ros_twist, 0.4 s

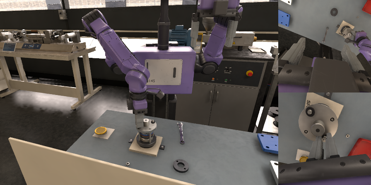R 436 -111 128, 0 1 -100, 96 27 0, 12. L 490 121 465, 0 0 -100, 0 -100 0, 94. Base. Camera 1064 -57 557, -91 -7 -41, -7 100 -2

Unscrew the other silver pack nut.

right_twist: {linear: {x: 0.001, y: 0.000, z: 0.000}, angular: {x: 0.00, y: 0.00, z: 1.37}}
right_gripper: {position: 0.000}
left_twist: {linear: {x: 0.000, y: 0.000, z: 0.000}, angular: {x: 0.00, y: 0.00, z: 0.00}}
left_gripper: {position: 0.094}
cmd_vel: {linear: {x: 0.000, y: 0.000}, angular: {z: 0.000}}
